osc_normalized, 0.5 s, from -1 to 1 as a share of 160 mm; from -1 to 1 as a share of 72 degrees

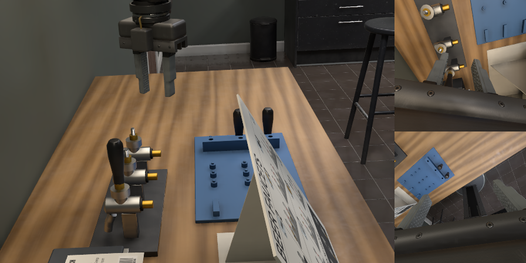R 456 20 511, 0 0 -100, 0 -100 0, 110. L 476 480 247, 0 1 -100, -100 10 0, 42. Camera 67 1291 552, 35 -85 -40, -93 -36 -5

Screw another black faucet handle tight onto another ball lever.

[0.000, 0.000, 0.000, 0.000, 0.000, 0.000, -1.00, -0.109, -0.714, -0.180, 0.002, -0.003, 0.281, 0.22]
